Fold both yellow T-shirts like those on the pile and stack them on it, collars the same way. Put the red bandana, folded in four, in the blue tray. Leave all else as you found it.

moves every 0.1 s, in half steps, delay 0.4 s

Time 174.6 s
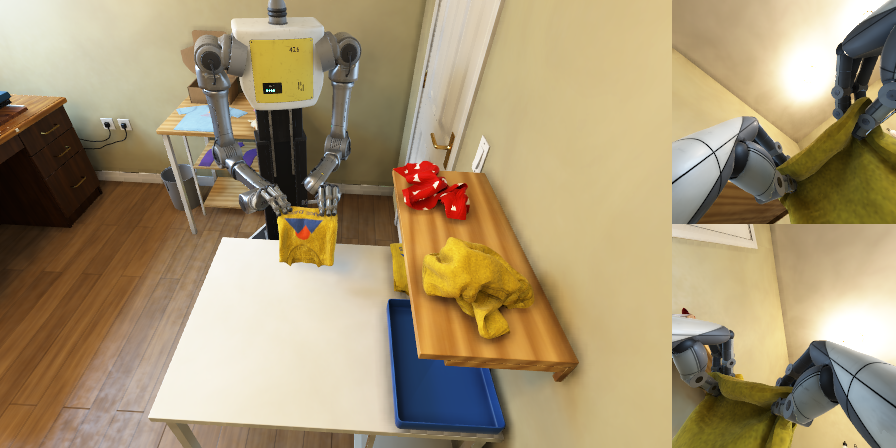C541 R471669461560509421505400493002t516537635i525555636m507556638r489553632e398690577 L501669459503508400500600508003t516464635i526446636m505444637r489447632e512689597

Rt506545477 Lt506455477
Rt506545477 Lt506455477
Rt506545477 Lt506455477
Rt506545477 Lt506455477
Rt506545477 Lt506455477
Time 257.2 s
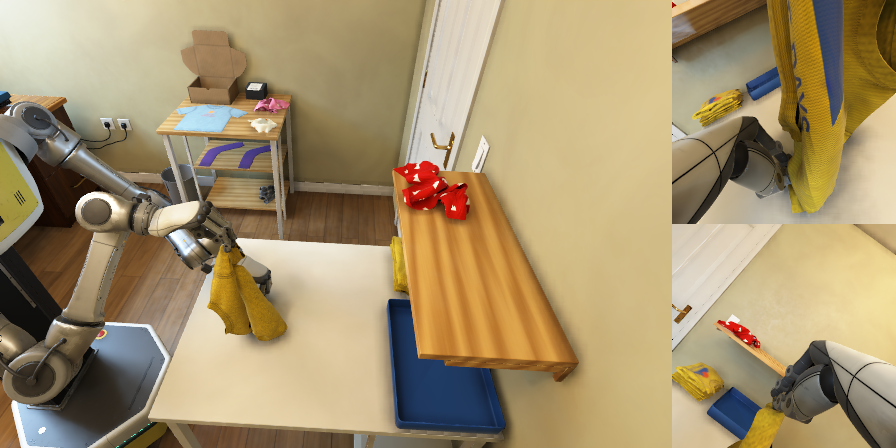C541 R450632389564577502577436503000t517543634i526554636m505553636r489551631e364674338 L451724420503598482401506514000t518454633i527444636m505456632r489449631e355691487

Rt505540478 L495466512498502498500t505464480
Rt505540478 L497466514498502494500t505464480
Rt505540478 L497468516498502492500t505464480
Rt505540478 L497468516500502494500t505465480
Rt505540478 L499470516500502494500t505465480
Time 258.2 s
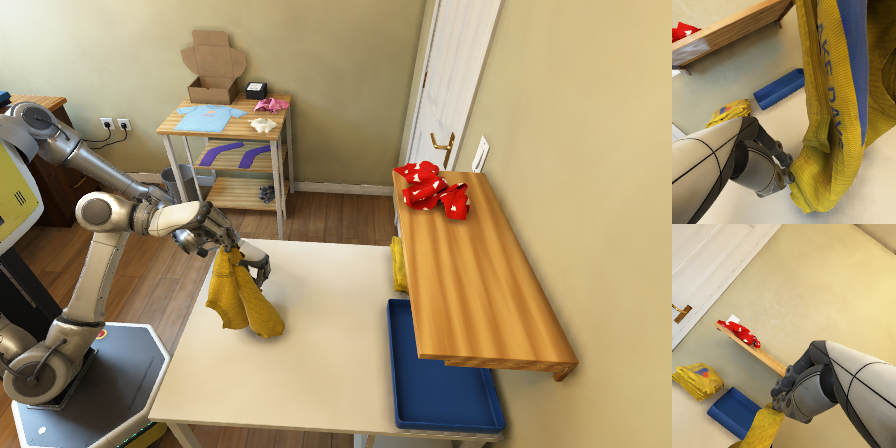C541 R450632389564577502577436503000t517543634i526554636m505553636r489551631e364674338 L451712425508598481402511516000t518453633i527444636m505457631r489449631e356690493

Rt505540478 L498498500t505465480
Rt505540478 Lt505465480
Rt505540478 Lt504465480
Rt505540478 Lt504465480
Rt505540478 Lt504465480
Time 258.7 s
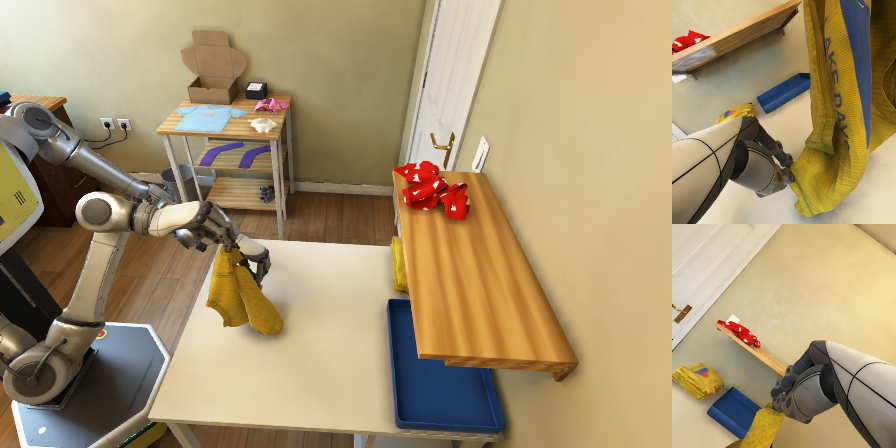C541 R450632389564577502577436503000t517543634i526554636m505553636r489551631e364674338 L451710427510598481402513516000t518453633i527444636m505457631r489449631e355690495

Rt505540478 Lt504465480
Rt505540478 Lt504465480
Rt505540478 Lt504465480
Rt505540478 Lt504465480
R496498498t505540478 L498492504500500498500t504465480
R496498496t505540478 L500486508t504465480
R496496492t505540478 L499478514500500496500t504465480
R496496492t505540478 L499474516500500496500t504465480
R496496490t505540478 L497470518498500494500t504465480
R497496488500502500500t505540478 L499466520498500494500t504465480
R497496486t505540478 L499462522500500494500t504465480
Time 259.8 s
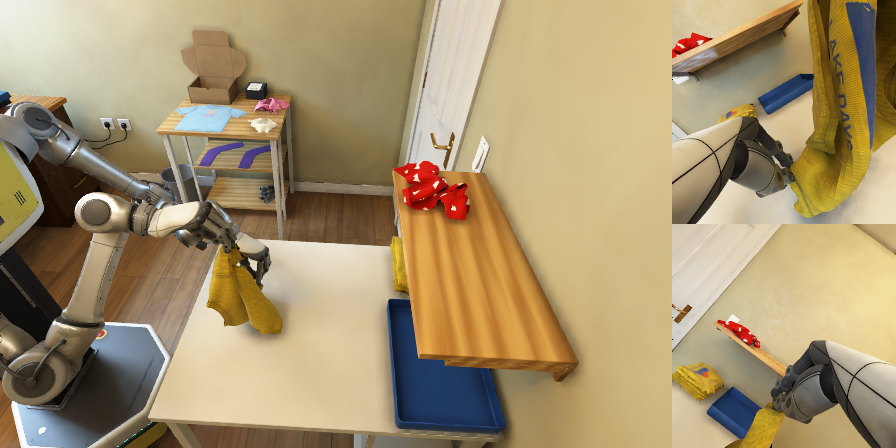C541 R450632389564577502577436503000t517543634i526554636m505553636r489551631e364674338 L451708428511598481402514516000t518453633i527443636m505457631r489449631e355690495

R497494486t505540478 L499458524500500492500t504465480
R495494486500502500500t505540478 L497456524500500492500t504465480
R495494484t505540478 L497452526500500492500t504465480e507486526
R495494484t505540478 L499448528498500492500t504465480
R495494484t505540478 L499448528498500492500t504465480
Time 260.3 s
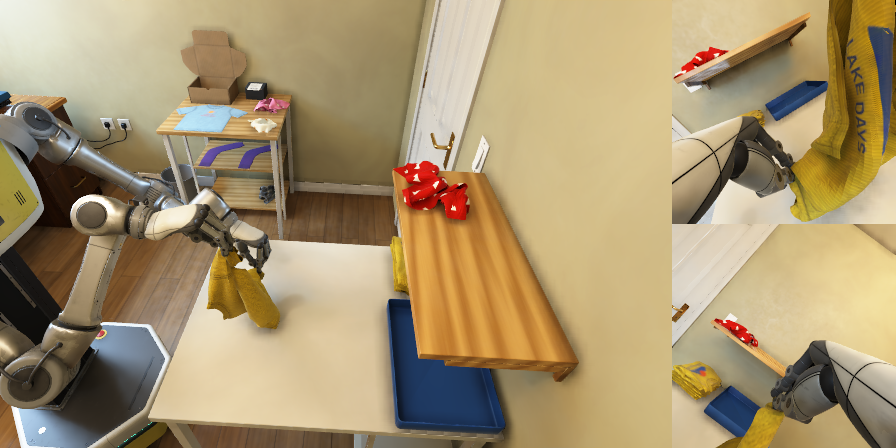C541 R450632386564577502577436503000t517543634i526554636m505553636r489551631e364674336 L452701433516597480403519516000t518453633i527443636m505457631r489449631e355689499

R493494482500502500500t505540478 L497446528500500490500t504465480
R493492480t505540478 L497442528500500490500t504465480
R495492480500502500500t505540478 L497442528500500490500t504465480
R495492480500502500500t505540478 L497440526500500490500t504465480
R495492480t505540478 L495438526501500488500t504465480
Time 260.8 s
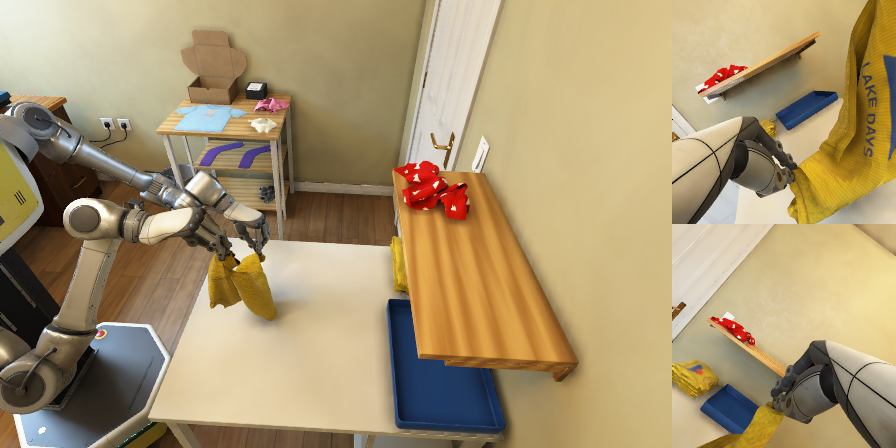C541 R449631382564577501577436502000t517543634i526554636m505553636r489551631e363674334 L452687440524595480405527516000t518453633i527443636m505457631r489449631e356686506

R493492482500502500500t505540478 L495438524501500486500t504465480
R491492482500502498500t505540478 L493438524501498486500t504465480
R491490480500504498500t505540478 L493436526501498486500t504465480
R493490480t505540478 L491436524503498486500t504465480
R493492482t505540478 L493436524503498484500t504465480
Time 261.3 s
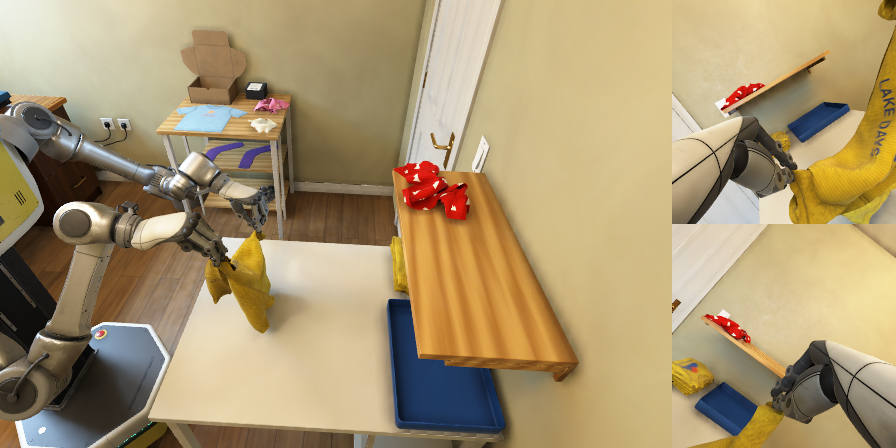C541 R448629376564577500577436501000t517543634i526554636m505553636r489551631e362673331 L452672448533592480408536516000t518453633i527443636m505457631r489449631e357683512

R493492482500502498500t505540478 L491438522503500486500t504465480e509480520
R491490482t505540478 L491440518501500486500t504465480e509480518
R491490482t505540478 L491440516501498486500t504465480
R491490484500502500500t505540478 L489442512501498486500t504465480
R491492484t505540478 L490444510503500488500t504465480
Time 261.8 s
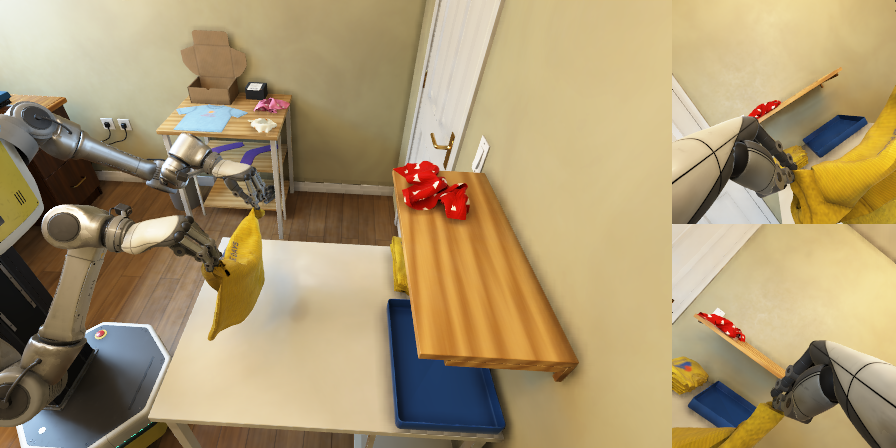C541 R447627371565576499576435499000t517543634i526554636m505553636r489551631e361673328 L451656454545587482414548515000t518453633i527443636m505457631r489449631e358679516

R491492486500502498500t505540478 L492446510503500488500t504465480
R491492486t505540478 L492448510503500488500t504465480
R491492488500502498500t505540478e497496488 L490450508500500490500t504465480
R493492488t505540478 L490454506500500490500t504465480
R492492490t505540478 L492458504502500490500t504465480
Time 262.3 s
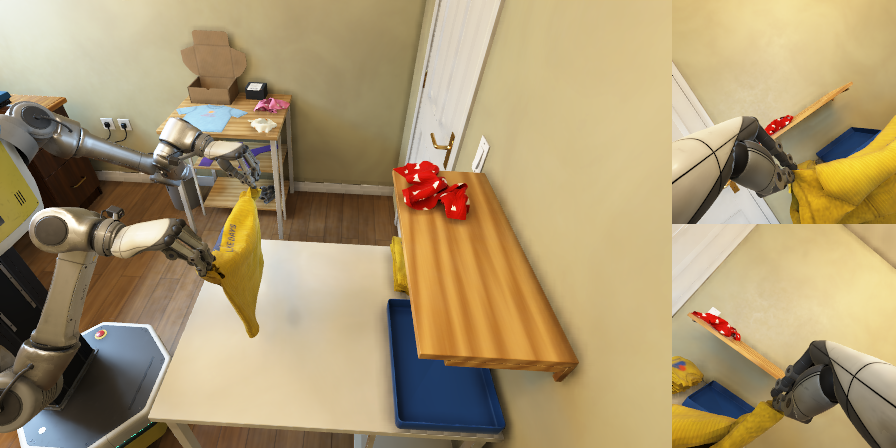C541 R445625367565576498576435498000t517543634i526554636m505553636r489551631e360673326 L449641458555582484420557516000t518453633i527443636m505457631r489449631e360674520

R492492490t505540478 L492462504502500492500t504465480
R492494492500502498500t505540478 L492466504500500494500t504465480
R492494494t505540478 L494472502500500494500t504465480
R492494496t505540478 L494476502500500494500t504465480
R494496496t505540478 L496484500t504465480
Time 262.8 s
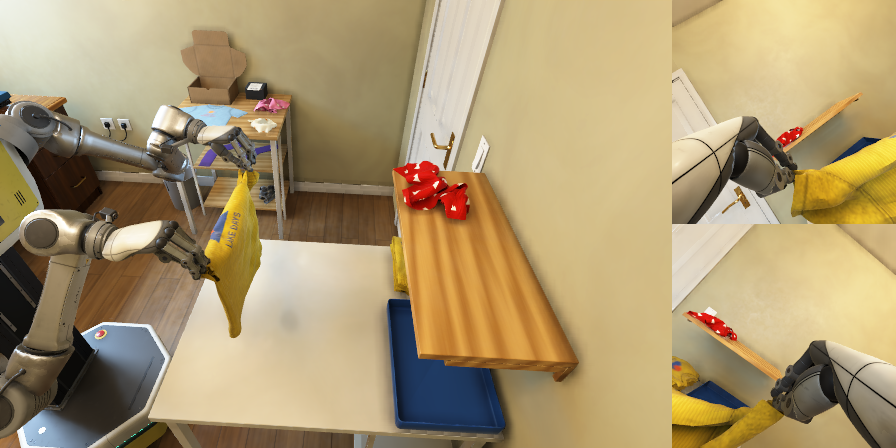C541 R444624364566575498575434497000t517543634i526554636m505553636r489551631e359672323 L448630459562577485425564516000t518453633i527443636m505457631r489449631e363670522

Rt505540478 L496492500t504465480
Rt505540478 Lt504465480
Rt505540478 Lt504465480
Rt505540478 Lt504465480
Rt505540478 Lt504465480
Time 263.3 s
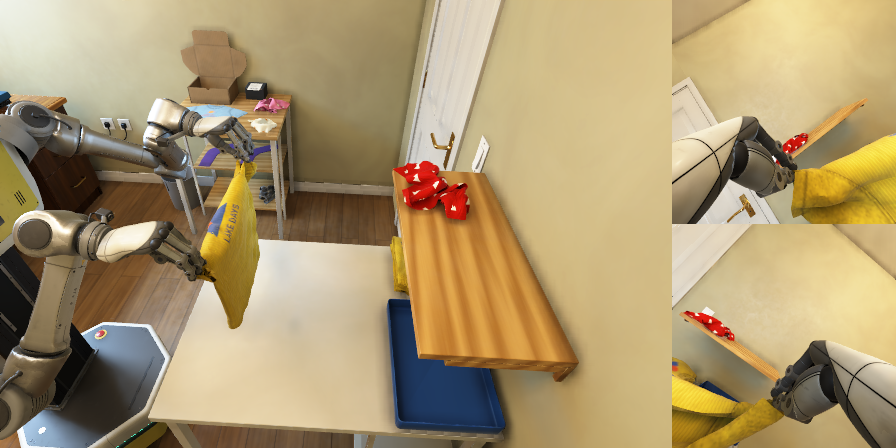C541 R443623363567574497574433496000t517543634i526554636m505553636r489551631e359672322 L447623460565574485428567517000t518453633i527443636m505457631r489449631e365668522

Rt505540478 Lt504465480
Rt505540478 Lt504465480
Rt505540478 Lt504465480
Rt505540478 Lt504465480
Rt505540478 Lt504465480
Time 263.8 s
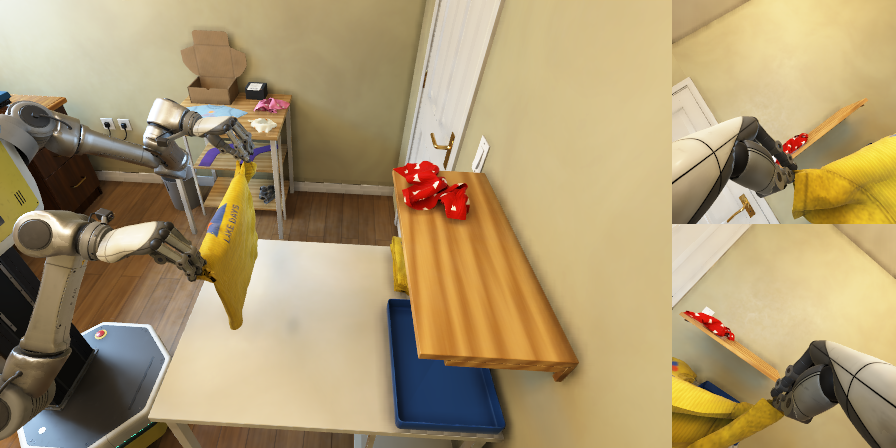C541 R443623363567574497574433496000t517543634i526554636m505553636r489551631e359672322 L447623460565574485428567517000t518453633i527443636m505457631r489449631e365668522

Rt505540478 Lt504465480
Rt505540478 Lt504465480
Rt505540478 Lt504465480
Rt505540478 Lt504465480
Rt505540478 Lt504465480
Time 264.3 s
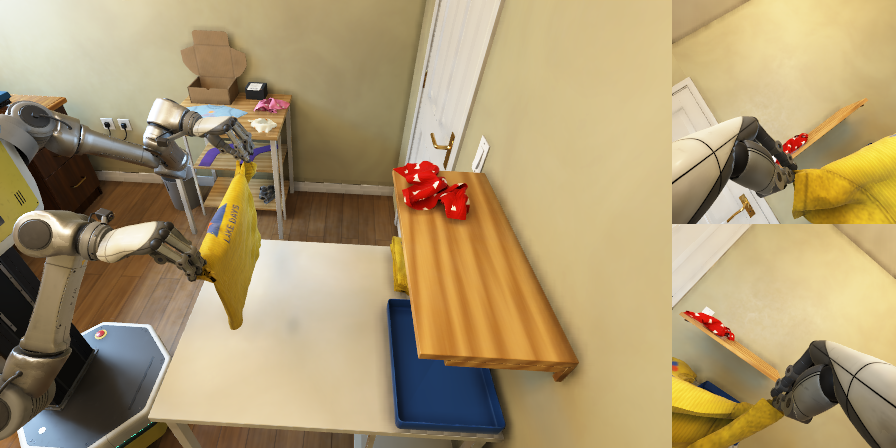C541 R443623363567574497574433496000t517543634i526554636m505553636r489551631e359672322 L447623460565574485428567517000t518453633i527443636m505457631r489449631e365668522

Rt505540478 Lt504465480
Rt505540478 Lt504465480
R494500500t505540478 L494500500t504465480
R484504499t505540478 L488506501t504465480
R476508499t505540478 L482512501t504465480
R470512499t505540478 L476516501t504465480
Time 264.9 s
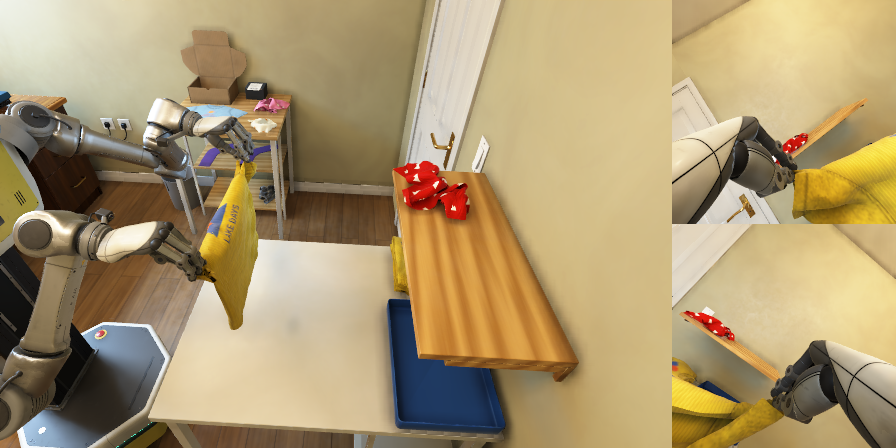C541 R443623363567574497574433496000t517543634i526554636m505553636r489551631e359672322 L447623460565574485428567517000t518453633i527443636m505457631r489449631e365668522

R468514499t505540478 L474520503t504465480
R466518498t505540478 L472522503t504465480
R464522498t505540478 L472526503t504465480
R464526498t505540478 L470530503t504465480
R466530498t505540478 L470534503t504465480
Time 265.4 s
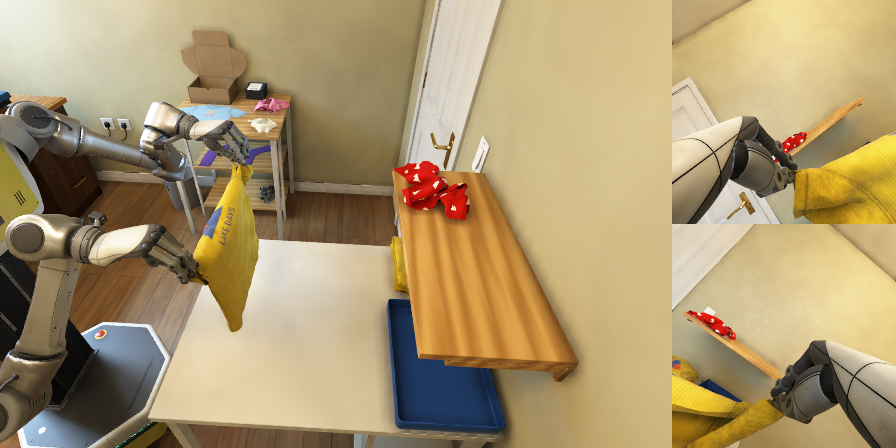C541 R439625362567574497574433496000t517543634i526554636m505553636r489551631e356675322 L444626460565574485428567517000t518453633i527443636m505457631r489449631e362670523

R468532499498500500500t505540478 L470536503t504465480e466526508
R474536499t505540478 L472538503t504465480e464526508
R482538499t505540478 L474542503t504465480e460528506
R488544499500500502500t505540478 L478546503t504465480e456532500
R494550500500500504500t505540478 L484548501500498500500t504465480e456532498
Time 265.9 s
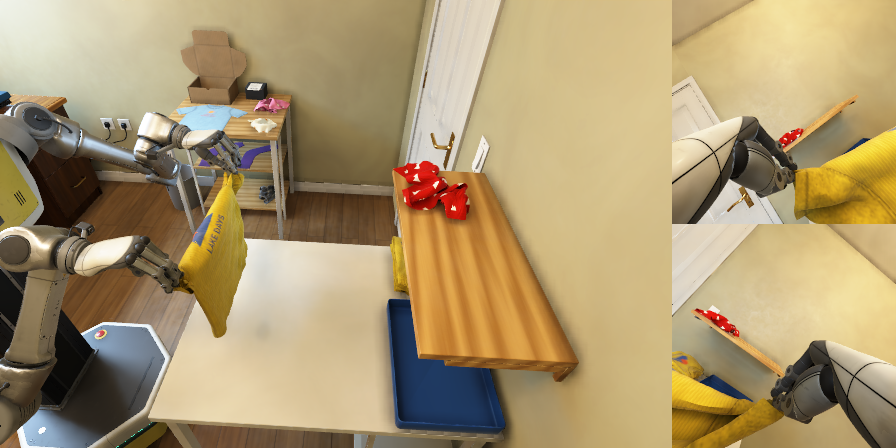C541 R429632362567574497574433496000t517543634i526554636m505553636r489551631e349681321 L437634461566574485428567516000t518453633i527443636m505457631r489449631e354677524

R498556500500500504500t505540478 L488552499t504465480
R500558498500500504500t505540478e456524496 L492554500500500502500t504465480
R500560498t505540478e456524496 L496558500502500504500t504465480
R502558500t505540478e458524500 L498562500502500504500t504465480
R510558498t505540478e462522504 L500564500t504465480
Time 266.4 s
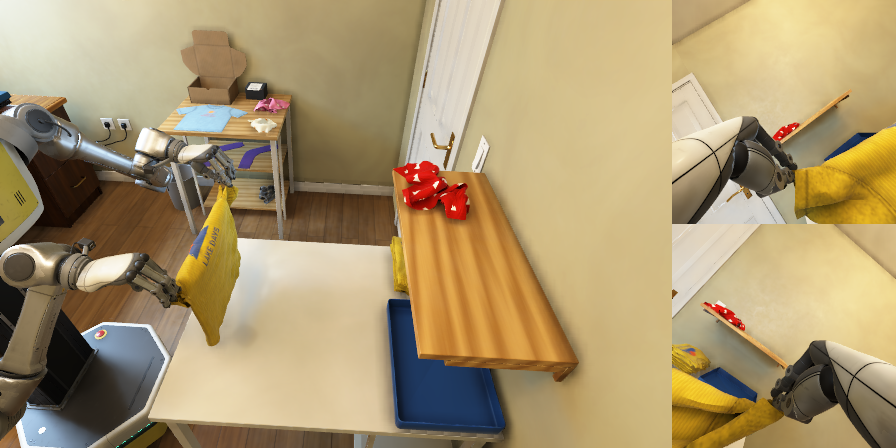C541 R426644362566575497575434497000t517543634i526554636m505553636r489551631e339688320 L431646462566574485428567516000t518453633i527443636m505457631r489449631e343685526

R524554499t505540478e470516507 L500560500500500502500t504465480
R536554500500500498500t505540478e480514509 L506558500t504465480
R544552498500500496500t505540478e487512511 L516558499t504465480
R548552496t505540478e493510514 L530556499500500498500t504465480
R548550496500500496500t505540478e497508516 L540554498498500496500t504465480
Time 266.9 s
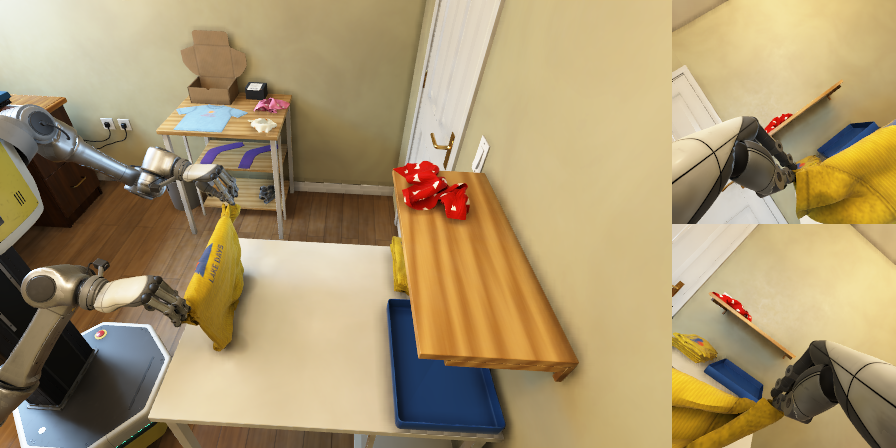C541 R428658362565576496576435497000t517543634i526554636m505553636r489551631e328695320 L431661462564576486426565516000t518453633i527443636m505457631r489449631e332692525

R546550498500500496500t505540478e499508518 L546552498t504465480
R546548498500500494500t505540478e499510522 L548550498498500496500t504465480
R546546496500500492500t505540478e501510526 L546546498500500494500t504465480
R544546498500500492500t505540478e505510528 L546546498498500492500t504465480
R544546498500500494500t505540478e509508530 L546544498498500492500t504465480
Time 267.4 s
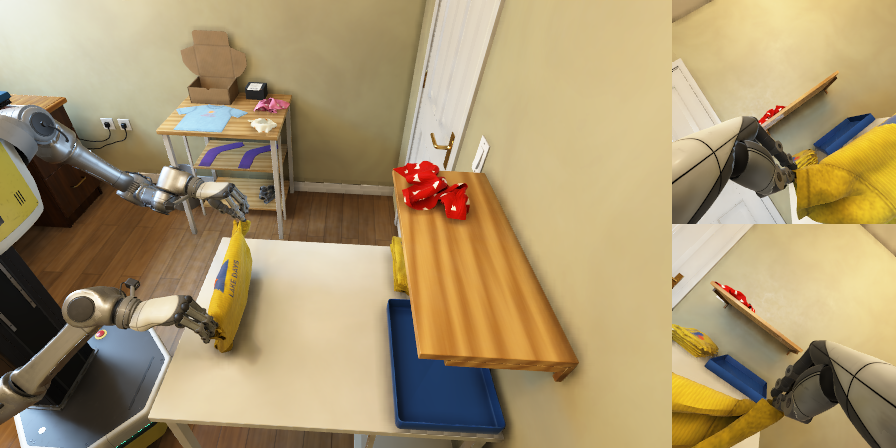C541 R441674361567575496574433497000t517543634i526554636m505553636r489551631e324698323 L438678461564575486426566516000t518453633i527443636m505458631r489449631e326697521

R546544498500500494500t505540478e512506535 L546542498498500492500t504465480
R548542498500500494500t505540478e516506539 L546540498498500494500t504465480
R548540498500500492500t505540478e518506543 L546540498498500494500t504465480
R548536498500500492500t505540478 L546538498498500492500t504465480
R546534496500500494500t505540478 L546534500498500492500t504465480
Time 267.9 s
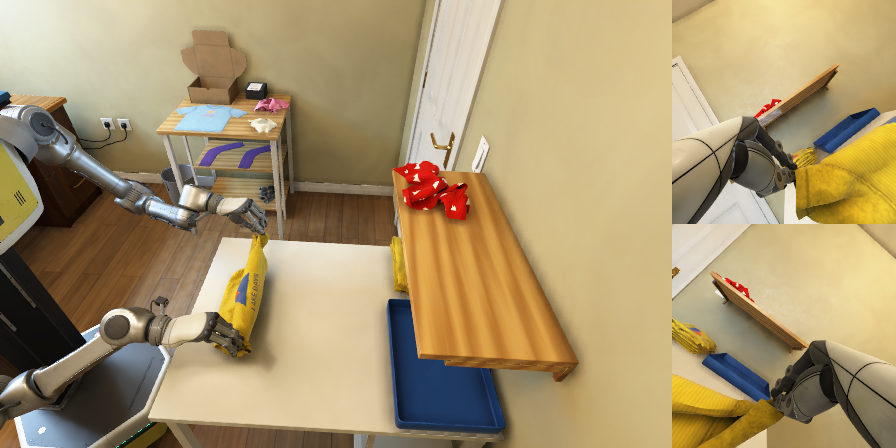C541 R453687361570571496571430497000t517543634i526554636m505553636r489551631e325700330 L452690461568572485430570516000t518453633i527443636m505458631r489449631e327700512

R544534496500500494500t505540478e526498551 L546532498498500494500t504465480
R544532496498502494500t505540478e530494549 L546530500498500494500t504465480
R544528498498502494500t505540478e532492549 L544526500498498494500t504465480
R542522496500500492500t505540478e535490560 L542526498500498494500t504465480
R538522500t505540478e536484540 L540522498500500494500t504465480
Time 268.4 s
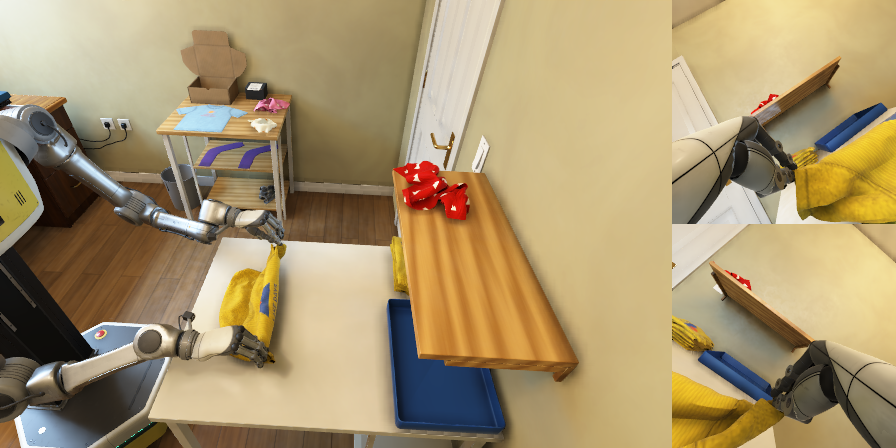C541 R467697360574567497567426497000t517543634i526554636m505553636r489551631e330701340 L465701460572568484434574515000t518453633i527443636m505458631r489449631e331703501

R532526503t505540478e539474474 L534518498498500494500t504465480
R528522499500500498500t505540478e543464428 L530514499t504465480
R528516493500500496500t505540478e548456422 L530516497500500496500t504465480
R530514493500498496500t505540478e553450440 L534514500500500496500t504465480
R532514495500498496500t505540478e554450460 L532516499498500496500t504465480
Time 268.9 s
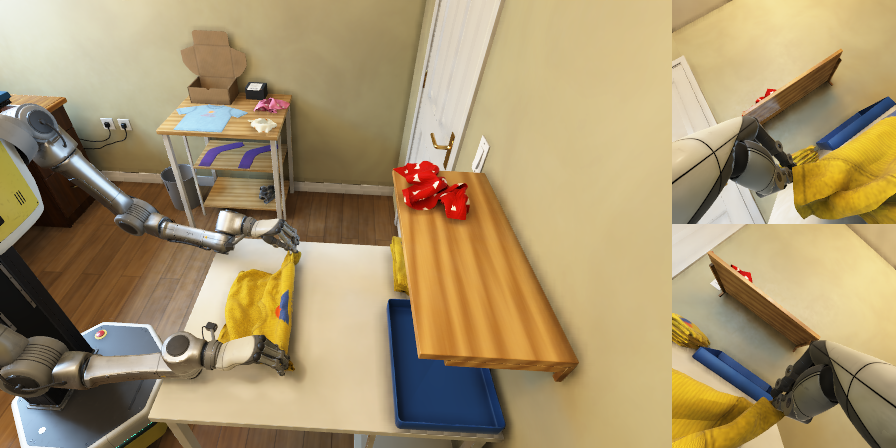C541 R479705360577563496563423497000t517543634i526554636m505553636r489551631e337699352 L477708460575564483438577514000t518453633i527443636m505458631r489449631e338702487

R530512497500500496500t505540478e551452476 L530512501498498496500t504465480
R526510499t505540478e548456490 L528510501500498496500t504465480
R522508499500500498500t505540478e544460500 L524508499500500496500t504465480
R520508499500500498500t505540478e540464506 L520506499t504465480
R516506499500500498500t505540478e536468508 L516506501t504465480
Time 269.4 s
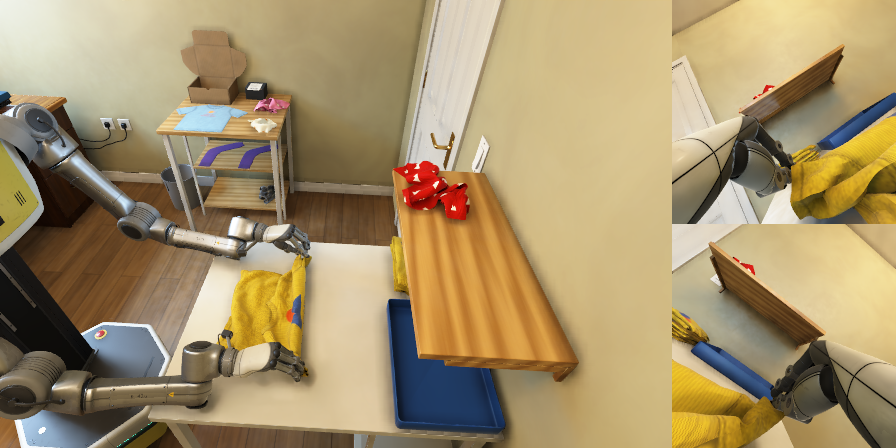C541 R487711359579561496561421497000t517543634i526554636m505553636r489551631e349689338 L486713459577561482441579513000t518453633i527443636m505458631r489449631e346698478

R510500500t505540478e524478507 L510502500500498498500t504465480
Rt505540478e512488507 Lt504465480
R496496502t505540478 L498496500500500500500t504465480
Rt505540478 Lt504465480
Rt505540478 Lt504465480
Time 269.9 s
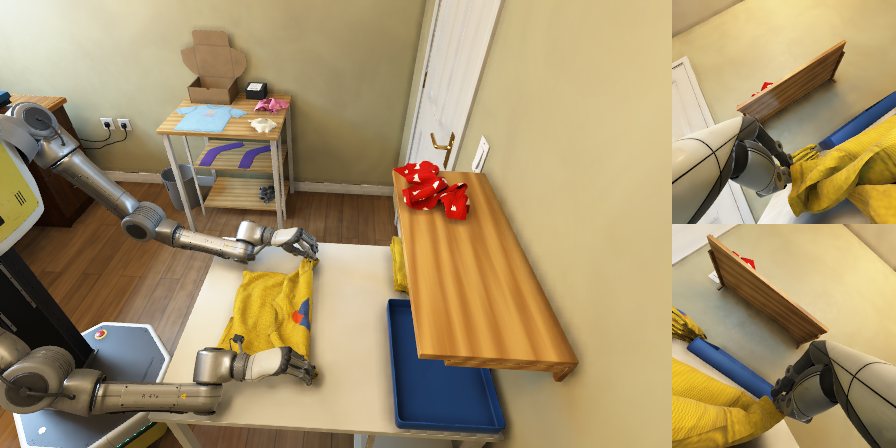C541 R494714358581559496559419497000t517543634i526554636m505553636r489551631e358680337 L492715459579559482442581513000t518453633i527443636m505458631r489449631e353693472

Rt505540478 Lt504465480
Rt505540478 Lt504465480
Rt505540478 L496496502t504465480
R496494504t505540478 Lt504465480
Rt505540478 Lt504465480
Rt505540478 L498496502t504465480
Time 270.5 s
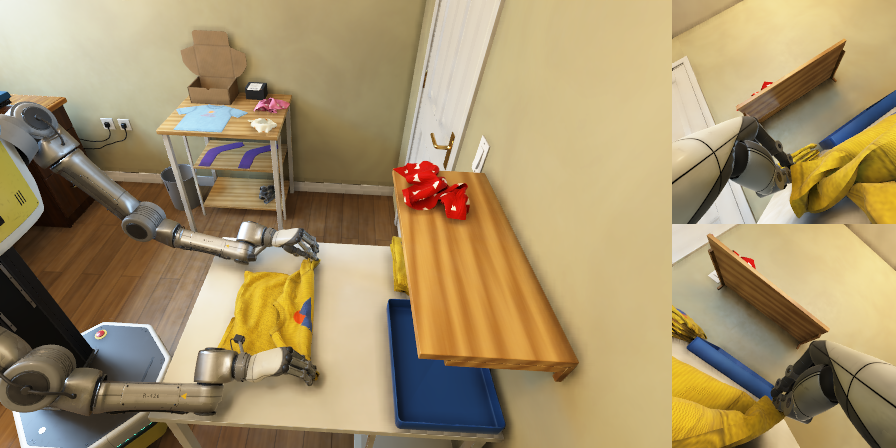C541 R494714359581559496559419497000t517543634i526554636m505553636r489551631e359679337 L492715459579559483442581513000t518453633i527443636m505458631r489449631e354692471

Rt505540478 Lt504465480
Rt505540478 Lt504465480
Rt505540478 Lt504465480
Rt505540478 Lt504465480
R496498500t505537480i492477488m500489493r500502500 Lt504468482i492525488m500502499r500499500
R496502500t502521490i496491495m501499497r499509501 L498500500t501483491i495512494m501492501r500491501
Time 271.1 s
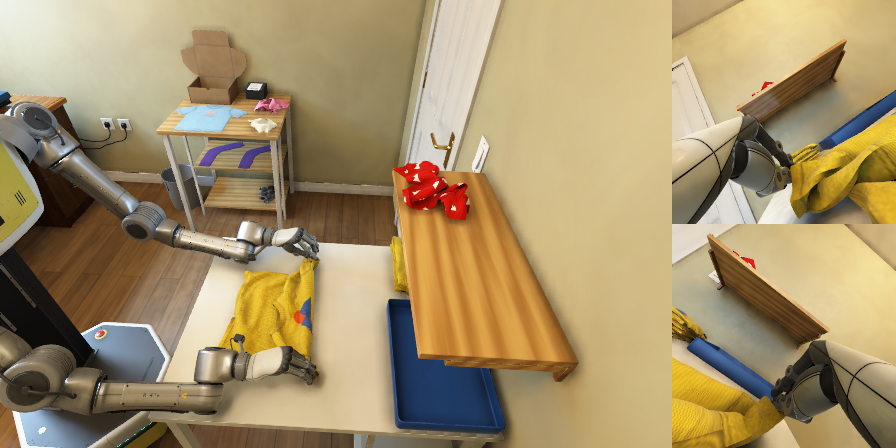C541 R494713359581559496559419497000t517543634i526554636m505553636r489551631e359680337 L492715459579559483442581513000t518453633i527443636m505458631r489449631e354692471

R496504500t499496498i500509499m501513500r500517501 L498502500t498507499i499493498m501475504r500482501
R498504500t497484500i499519500m501517500r500519500 L498502502t496520501i499484500m502472504r500479500
R498506498t497479501i500520500m500516499 L498500504t496525502i499481499m501479504
R496504496t497484502i499514500m500512500r500509499 L498500506t497518502i499487500m500488502
R494502494t499495501i499504500m500506501 L498498510t499506500i499496499
R494496490i499499500m500502501 L497496512t500500501r500499500
R497490486t500502500 L497494516t500498500i500502500m500498500
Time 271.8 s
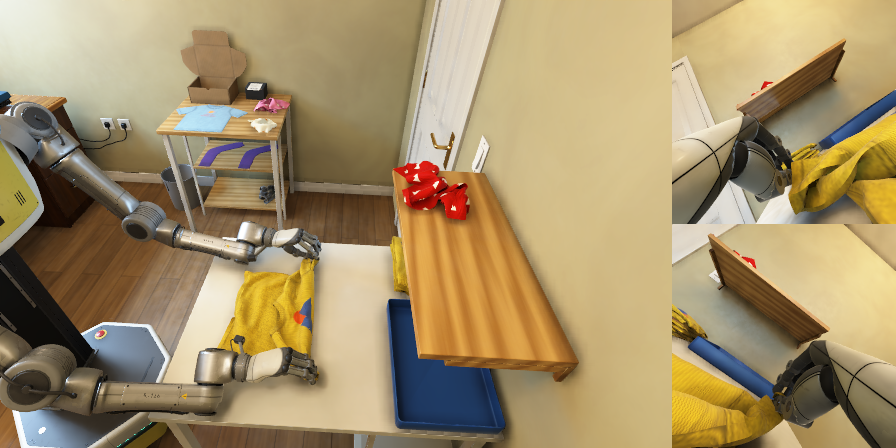C541 R494714359581559496559419497000t518544632i526560635m506561635r489563632e359679337 L492716459579559482442581513000t518453631i526438636m506445632r489436632e354692471

R497484482 L497492520
R495482482 L497490520
L497492512
R496494498 L498496504
hold
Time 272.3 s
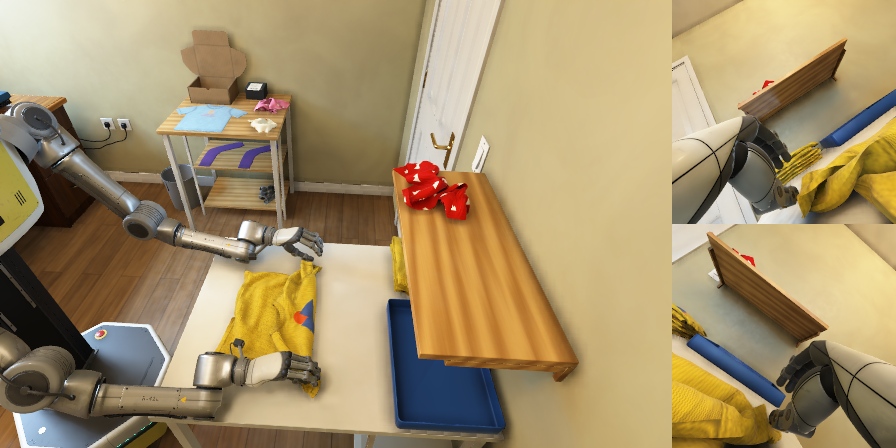C541 R494715357581559496559419497033t514526635i525575636m506575636r489575631e359678336 L492716461579559482442581513033t514475634i525424635m507426636r489425631e354692473

hold
R494490496500500502500 L496490506500500502500
R488482489500500506500 L493484512500500504500
R485478485500498508500 L491478516502500506500
R483474487500500510500 L487476515502500508500
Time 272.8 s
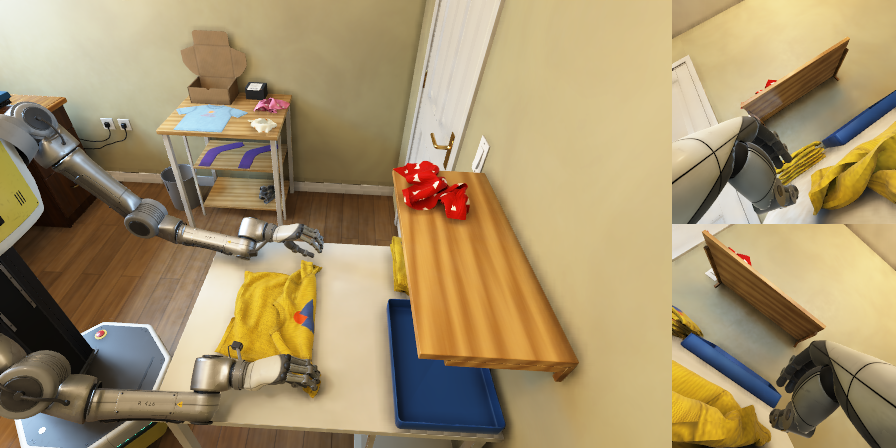C541 R493713354581559496559419497032t515527634i525575636m506575636r489575631e358678333 L492715464579559483442581513032t515473634i525426635m507425636r489425631e354692475

R484472495499500514500 L485472513502500510500
R480470497499498512500 L483474511501502512500
R480464495e478530535 L484478509502502510500
R478476499500498506500e489506483 L484484505502502508500
R480488503498496510500e496488452 L486486497504502508500
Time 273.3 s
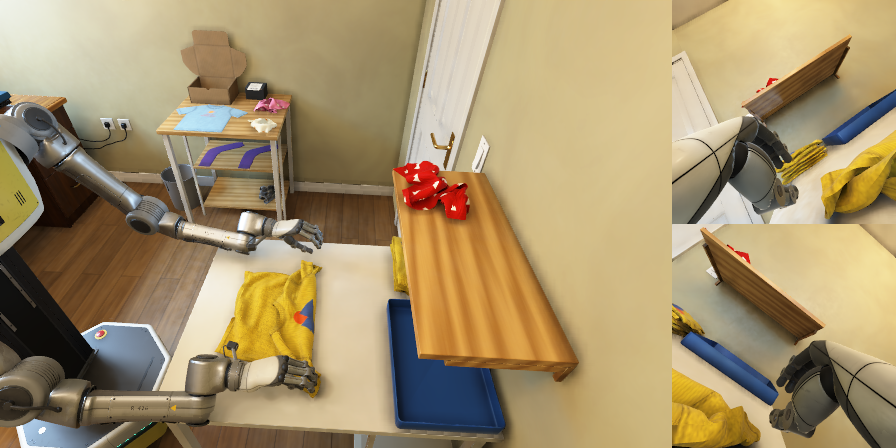C541 R492711351578563496563422497032t515527634i525575636m506575636r489575631e354682332 L491712466577562483440579513032t515473634i525426635m507425636r489425631e352694482

R480494503499496512500e500480448 L486486495504502510500
R476486505499498512500 L480482497503504512500
R465480510499496518500 L470478497503506516500
R453476516499492524500 L460474492505506520500e515444601
R445478520499490526500 L455474486505506524500
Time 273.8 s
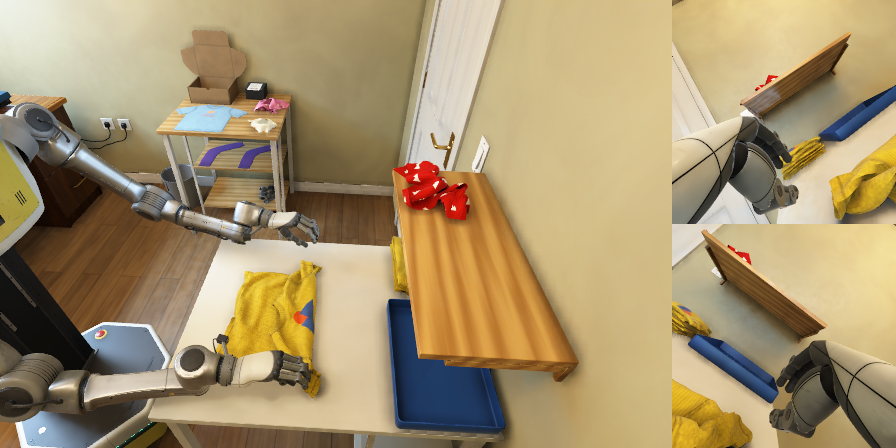C541 R487705351571570498570429499032t515527634i525575636m506575636r489575631e348688334 L488708468571569484433573515032t515473634i525426635m507425636r489425631e350693497

R443484519501490526500 L451478484507506524500
R443484521501492528500 L451482482507506526500
R445488522499488526500 L451486480507508526500
R447492524497484522500 L453490482507512524500
R449496522495482520500e508448460 L453494482507514520500
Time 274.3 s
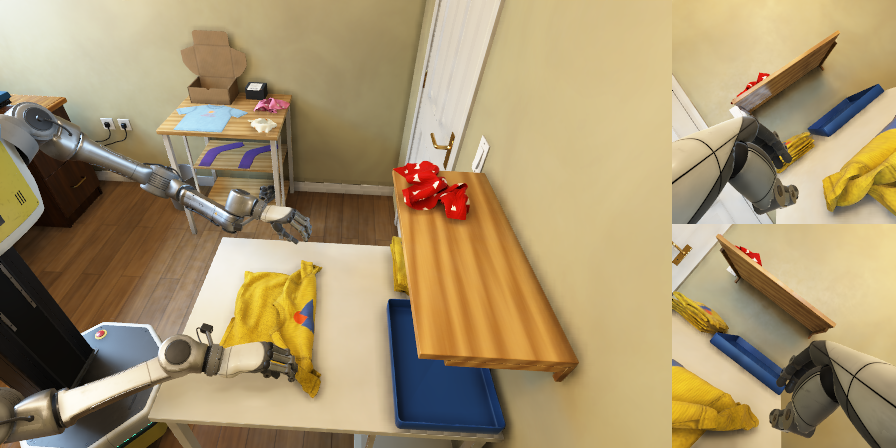C541 R477701354558581501581442504032t515527634i525575636m506575636r489575631e348677314 L479703466558580485423560521032t515473634i525426635m507425636r489425631e352682519

R449498524495480518500e508448464 L455496480509516518500
R451500524495480518500 L455502480509516516500
R451504524495478516500 L457502480507518516500
R453506524495478516500 L455506480507518516500
R453508524495480516500 L457508478507516514500e518462511
